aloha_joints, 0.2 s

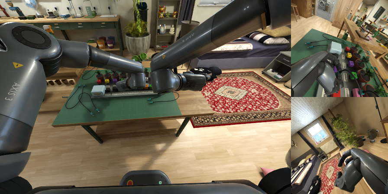R joints 141 45 -134 117 -97 101 39, 502 -245 264, 83 -43 -35, -47 -88 -1, 5, tips 17 31 107, 25 62 109, 6 44 75, -13 40 66. L joints 108 34 -117 83 -111 80 25, 660 135 100, 83 4 -55, 23 -93 28, 0, tips 17 -35 106, 25 -55 109, 6 -45 63, -14 -43 57. Torso joints 513. Base. Head -1 47. Camera 130 -2 527, 68 -2 -74, -3 -100 0
[1.885, 0.599, -2.035, 1.442, -1.933, 1.389, 0.431, 0.00, 0.017, -0.035, 0.106, 0.025, -0.055, 0.109, 0.006, -0.045, 0.063, -0.014, -0.043, 0.057, 2.459, 0.784, -2.332, 2.040, -1.701, 1.755, 0.673, 0.06, 0.017, 0.031, 0.107, 0.025, 0.062, 0.109, 0.006, 0.044, 0.075, -0.013, 0.040, 0.066, 0.513, 0.000, 0.000, 0.000, -0.026, 0.828]

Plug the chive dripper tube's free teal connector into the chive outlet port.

[1.859, 0.555, -2.056, 1.403, -2.002, 1.373, 0.508, 0.00, 0.022, -0.048, 0.101, 0.024, -0.039, 0.096, 0.006, -0.045, 0.063, -0.013, -0.043, 0.057, 2.458, 0.784, -2.333, 2.039, -1.702, 1.754, 0.672, 0.06, 0.017, 0.031, 0.107, 0.025, 0.062, 0.109, 0.006, 0.044, 0.075, -0.013, 0.040, 0.066, 0.513, 0.000, 0.000, 0.000, -0.026, 0.828]
